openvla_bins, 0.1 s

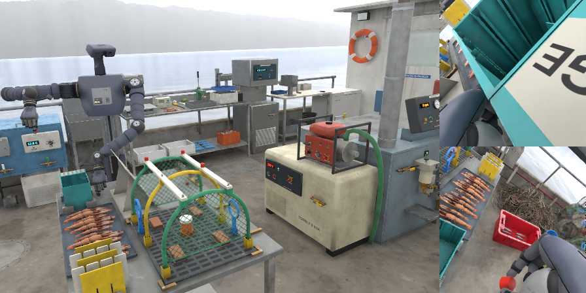R -1028 -89 1792, 3 96 29, 29 27 -92, 6, tips 15 31 124, 16 60 126, 7 44 68, -10 41 60, -21 40 55. L -733 282 1944, 3 95 30, -25 -28 93, 6, tips 15 -31 124, 16 -60 125, 6 -44 70, -10 -40 62, -21 -39 56. Base. Camera 829, -3 -96 -29

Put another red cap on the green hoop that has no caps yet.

128 128 128 128 128 128 0 128 128 128 128 128 128 128 128 128 128 128 128 128 128 128 128 123 127 128 128 128 0 128 128 128 128 128 128 128 128 127 128 128 127 128 128 128 128 128 128
